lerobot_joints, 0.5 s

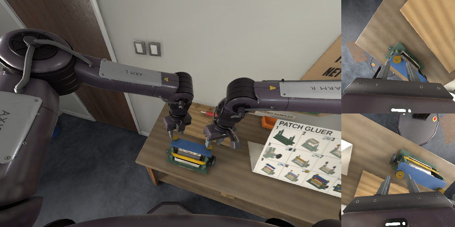R joints 122 48 -122 125 -72 13 151, 394 -195 982, 0 0 -100, -22 98 0, 44. L joints 115 4 -114 94 -66 23 -160, 447 -31 982, 0 0 -100, 35 -94 0, 44. Torso joints 740. Base. Camera 135 -2 1451, 69 0 -73, 0 -100 0
{"right_j1.pos": 122.3, "right_j2.pos": 48.0, "right_j3.pos": -122.0, "right_j4.pos": 125.0, "right_j5.pos": -72.3, "right_j6.pos": 13.0, "right_j7.pos": 150.6, "right_grip.pos": 40, "left_j1.pos": 114.9, "left_j2.pos": 4.2, "left_j3.pos": -114.2, "left_j4.pos": 94.0, "left_j5.pos": -66.2, "left_j6.pos": 23.0, "left_j7.pos": -160.4, "left_grip.pos": 40, "t1.pos": 739.7, "forward.pos": 0.0, "left.pos": 0.0, "turn_left.pos": 0.0}

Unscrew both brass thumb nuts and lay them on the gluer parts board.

{"right_j1.pos": 116.7, "right_j2.pos": 45.3, "right_j3.pos": -124.4, "right_j4.pos": 123.0, "right_j5.pos": -67.9, "right_j6.pos": 7.6, "right_j7.pos": 151.1, "right_grip.pos": 3, "left_j1.pos": 110.8, "left_j2.pos": 3.9, "left_j3.pos": -117.1, "left_j4.pos": 94.0, "left_j5.pos": -63.3, "left_j6.pos": 18.4, "left_j7.pos": -160.1, "left_grip.pos": 4, "t1.pos": 741.8, "forward.pos": 0.3, "left.pos": 0.0, "turn_left.pos": 0.0}
